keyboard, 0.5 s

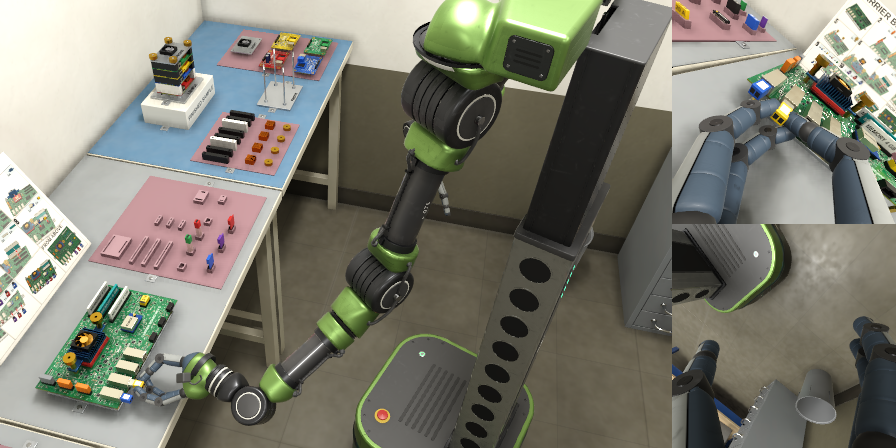R 337 1319 1461, 12 95 -29, -45 31 84, 126, tips 0 -75 146, 12 74 147, -12 74 147. L -361 1106 671, -97 22 -2, -13 -47 87, 0, tips 0 8 142, 12 -12 147, -12 6 140. Base. Camera 2000, 1 70 72, 100 -2 0

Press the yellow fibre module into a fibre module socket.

L> a14 r2 w5 thumb 0 -4 -6 index 0 -6 10
